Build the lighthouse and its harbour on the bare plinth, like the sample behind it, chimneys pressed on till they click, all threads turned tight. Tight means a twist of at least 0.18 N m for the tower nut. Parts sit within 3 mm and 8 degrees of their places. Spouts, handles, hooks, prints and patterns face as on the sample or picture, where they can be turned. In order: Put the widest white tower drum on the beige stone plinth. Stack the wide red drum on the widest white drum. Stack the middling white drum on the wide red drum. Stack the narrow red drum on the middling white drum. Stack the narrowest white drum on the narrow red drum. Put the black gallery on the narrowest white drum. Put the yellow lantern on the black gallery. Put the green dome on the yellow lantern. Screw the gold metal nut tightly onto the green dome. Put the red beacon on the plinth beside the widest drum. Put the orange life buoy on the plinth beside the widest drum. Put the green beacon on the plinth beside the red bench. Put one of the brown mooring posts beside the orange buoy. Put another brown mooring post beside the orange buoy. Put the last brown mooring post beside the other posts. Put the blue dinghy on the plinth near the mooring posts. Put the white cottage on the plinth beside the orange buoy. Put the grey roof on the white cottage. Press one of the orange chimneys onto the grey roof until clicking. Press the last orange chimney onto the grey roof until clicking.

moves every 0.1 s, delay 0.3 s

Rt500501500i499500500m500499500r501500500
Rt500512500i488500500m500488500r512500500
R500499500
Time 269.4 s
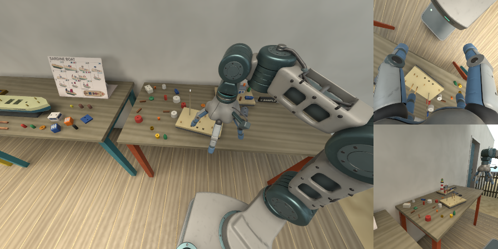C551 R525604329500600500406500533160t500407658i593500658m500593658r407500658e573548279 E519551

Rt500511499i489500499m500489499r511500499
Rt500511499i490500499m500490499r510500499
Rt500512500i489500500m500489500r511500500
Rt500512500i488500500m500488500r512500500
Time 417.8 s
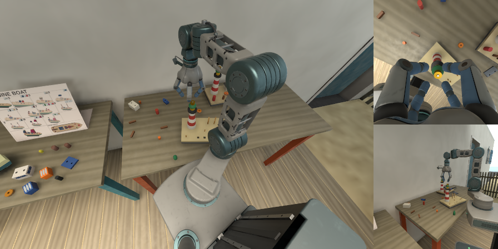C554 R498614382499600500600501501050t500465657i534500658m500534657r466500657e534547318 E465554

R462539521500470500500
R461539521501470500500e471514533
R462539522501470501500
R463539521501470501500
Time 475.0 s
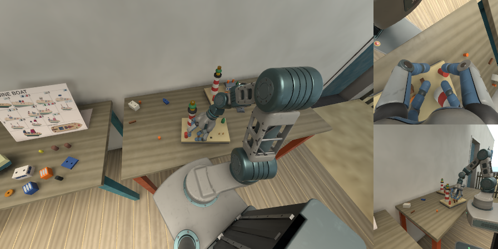C554 R504660350454588490465492593045t500468658i532500658m500532658r468500658e551550312 E465554

R439505487480524500500
R438505488480525500500
R439505487480525500500
R439505486480524500500e463512518
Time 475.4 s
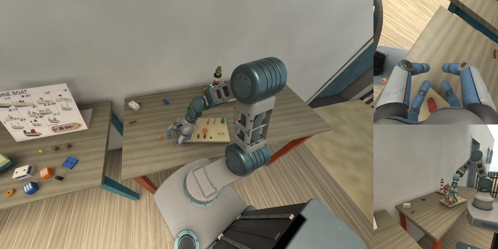C554 R474662343449584480504526597045t500468658i532500658m500532658r468500658e536552325 E465554

R438506488481524500500
R440506492481524500500
R442505498480524500500
R448505508479524499500
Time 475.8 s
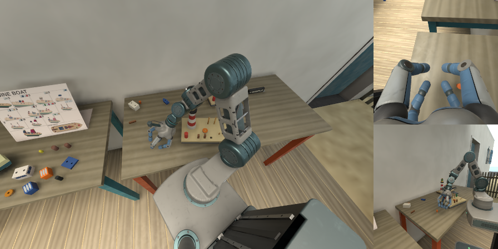C554 R450664338443579475534549580045t500468658i532500658m500532658r468500658e524555332 E465554

R456504519478523498500
R465504532477522498500
R473504543477521497500e486524532
R482504553477520497500
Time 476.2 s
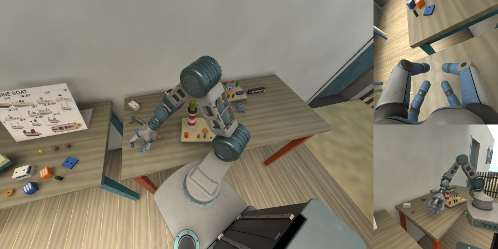C554 R427666338436572473558568545045t500468658i532500658m500532658r468500658e507561340 E465554

R491503559476520496500
R494503562476519496500
R496504561478517497500
R498507554481515497500
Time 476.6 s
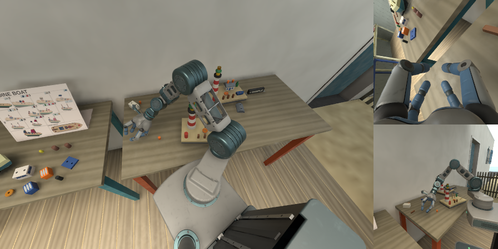C554 R416667357431566469569572500045t500468658i532500658m500532658r468500658e499571354 E465554

R498510544484512497500
R498514529490508498500
R499516517495505500500
R500510507498503500500
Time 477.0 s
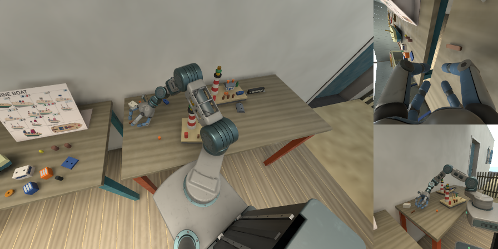C554 R414669382427559466568562462045t500468658i532500658m500532658r468500658e497583371 E465554

R500504502
hold
hold
hold
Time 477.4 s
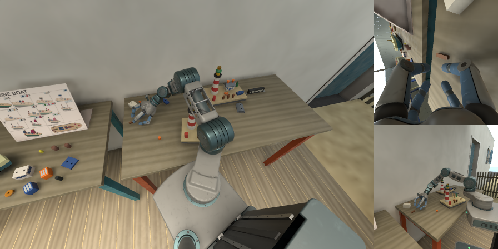C554 R414674388426558466566558453045t500468658i532500658m500532658r468500658e496592378 E465554

R490500506t500505500i490500500m500495500r510500500
R480500512
R477500513t500505500i495500500m500495500r505500500
R481500510t500505500i496500500m500495500r504500500e484508505
R489499506t500505500m500495500e489502503
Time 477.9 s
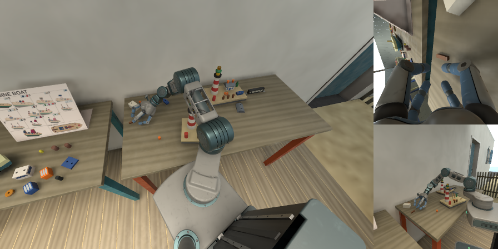C554 R411674390426558466566558453041t500470658i528500658m500530658r472500658e493594379 E465554

Rt500502499i496500499m500497499r504500499
Rt500508496i487500494m500488494r513500494
Rt500501500i499500500m500498500r500500499
Ri503500501r497500501
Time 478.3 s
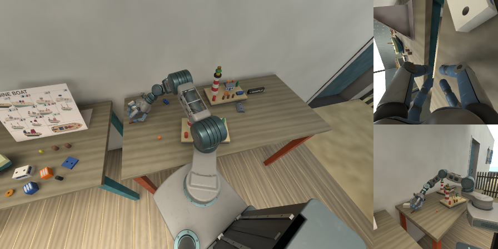C554 R404674394426558466567558453030t500476658i523500658m500525658r477500658e489596381 E465554

hold
hold
R500507500
R500514500e494507505
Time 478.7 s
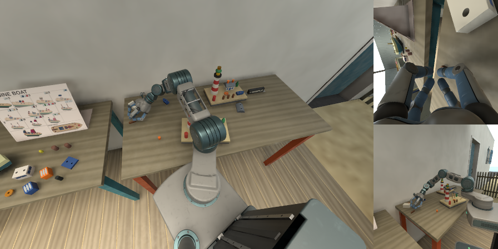C554 R404674394426558466566558453022t500479657i519500656m500520656r481500656e489595381 E465554

R500516500
R500514500
R501510500
R500507501
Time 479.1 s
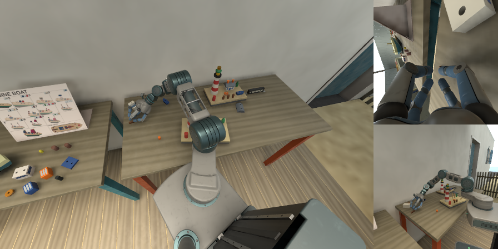C554 R404677394426558466566558453025t500478657i522500657m500522657r478500657e487597381 E465554

hold
hold
hold
Rt500506500i495500500m500495500r505500500
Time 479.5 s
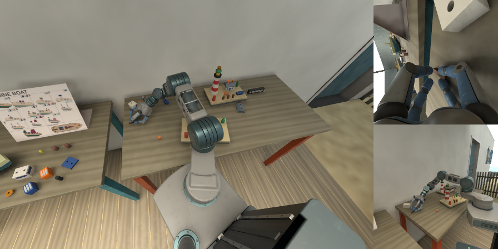C554 R404682394426558466566558453025t500478657i522500657m500522657r478500657e487600382 E465554

hold
Rr505500500
hold
hold
hold
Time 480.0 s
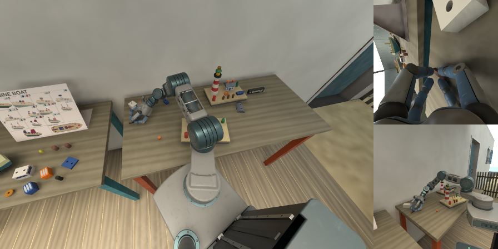C554 R404682394426558466566558453018t500482657i520500658m500520658r481500657e486600382 E465554

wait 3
R500486499
R502471498
R508459492504497501500
R516454484509493502500
R528462472515488503500
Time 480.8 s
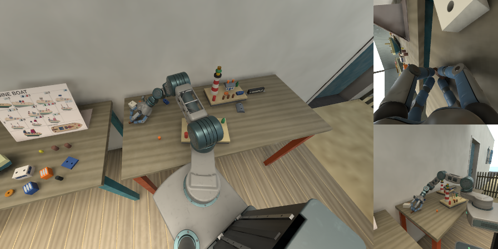C554 R404680394426558466566558453016t500484657i520500658m500519658r484500657e487598382 E465554

R537476462520484504500
R542488457523481505500e533465467
R543495456524480505500e534471465
R543497456525480505500e533473463
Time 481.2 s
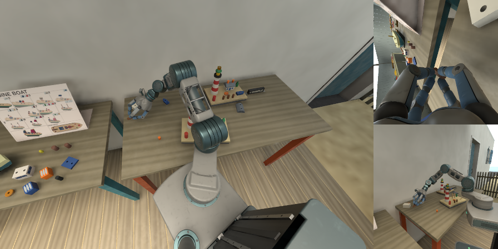C554 R412663387427560467568565467016t500484657i520500658m500519658r484500657e494580374 E465554

R542497457525480504500
R542497457524480504500
R543497459524480504500
R546497463524480504500
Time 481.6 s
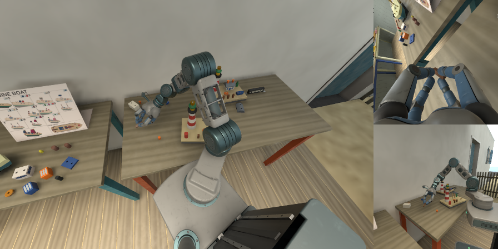C554 R430659368431566471566574512016t500484657i520500658m500519658r484500657e508566359 E465554

R548497467524479504500e538486459
R551497474523479503500e541492458
R553497482523479502500e541495458
R555497490523478502500e538495462
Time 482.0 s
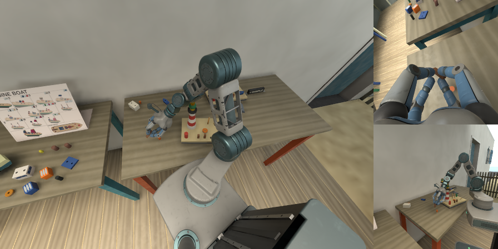C554 R449658351434571477551565556016t500484657i520500658m500519658r484500657e522555341 E465554

R557497497522477501500e534497467
R557497504521477500500e529498472
R558497510521477500500e526499477
R558497514522476500500
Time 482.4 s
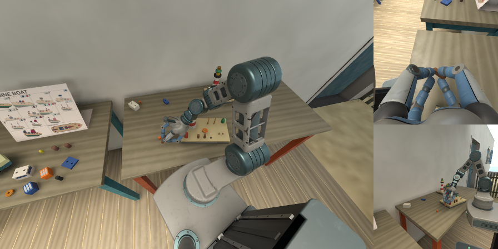C554 R472657342437576484525540588016t500484657i520500658m500519658r484500657e540552323 E465554

R559498515522476499500
R559498516521477499500
R559497516521477499500
R560499517522477499500
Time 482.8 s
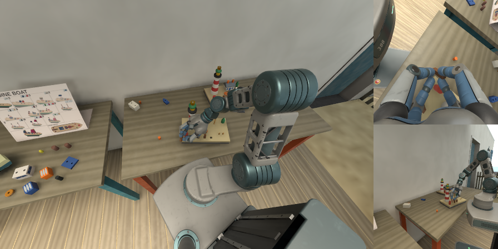C554 R497655345441580488491508599016t500484657i520500658m500519658r484500657e551552312 E465554

R558504516521479499500
R500500500500500500500
hold
hold
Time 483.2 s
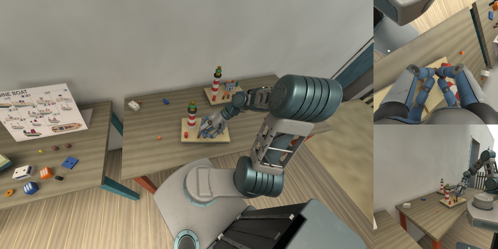C554 R525655352444583496455473585016t500484657i520500658m500519658r484500657e562553306 E465554

hold
hold
R500500501
R509501503503497500500
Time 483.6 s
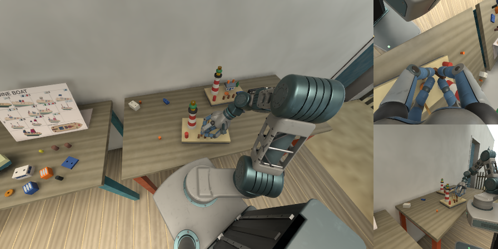C554 R522655351444583495458477588016t500484657i520500658m500519658r484500657e560552306 E465554

R519502506507493499500
R526506508509490499500
R529511509510489499500
R500500500500500500500
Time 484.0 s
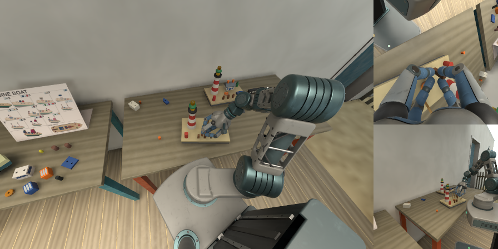C554 R524655352444583496457475587016t500484657i520500658m500519658r484500657e561552307 E465554

hold
hold
hold
hold
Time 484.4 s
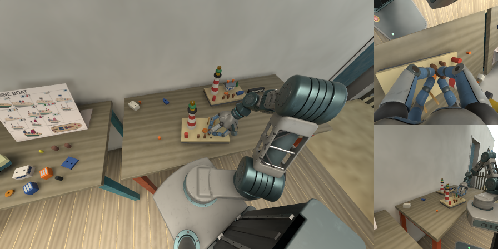C554 R529656354445583497450469581016t500484657i520500658m500519658r484500657e562553307 E465554

R501500501
R509503502503497500500
R517508504506494500500
R500500500500500500500
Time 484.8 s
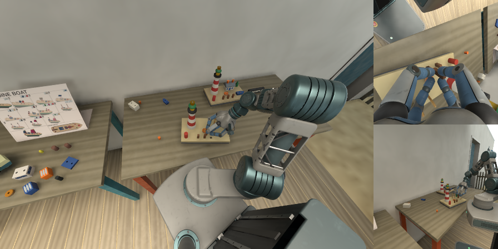C554 R529656353445583497450470581016t500484657i520500658m500519658r484500657e562553307 E465554

hold
hold
hold
hold
